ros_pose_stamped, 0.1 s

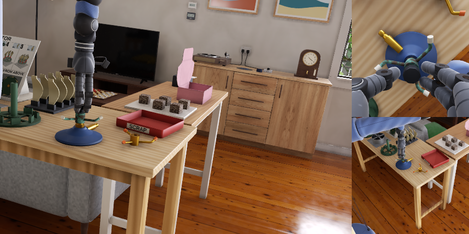R 425 -665 121, 0 0 -100, -93 36 0, 36, tips 0 -30 177, 15 29 178, -15 28 178. Base. Camera -625 -103 431, 70 -67 -26, -66 -74 12
pose: {position: {x: 0.4248, y: -0.6653, z: 0.1210}, orientation: {x: -0.567, y: 0.824, z: 0.001, w: 0.002}}
gripper: {position: 0.0356}
thumb: {thumb_x: 0.0000, thumb_y: -0.0297, thumb_z: 0.1767}
index: {index_x: 0.0152, index_y: 0.0286, index_z: 0.1781}
middle: {middle_x: -0.0152, middle_y: 0.0283, middle_z: 0.1784}
base: {forward: 0.0000, left: 0.0000, turn_left: 0.000}

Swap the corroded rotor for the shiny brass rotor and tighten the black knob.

pose: {position: {x: 0.4243, y: -0.6662, z: 0.1214}, orientation: {x: -0.391, y: 0.920, z: 0.001, w: 0.002}}
thumb: {thumb_x: 0.0000, thumb_y: -0.0298, thumb_z: 0.1767}
index: {index_x: 0.0152, index_y: 0.0281, index_z: 0.1780}
middle: {middle_x: -0.0152, middle_y: 0.0286, middle_z: 0.1785}
base: {forward: 0.0001, left: -0.0001, turn_left: 0.000}
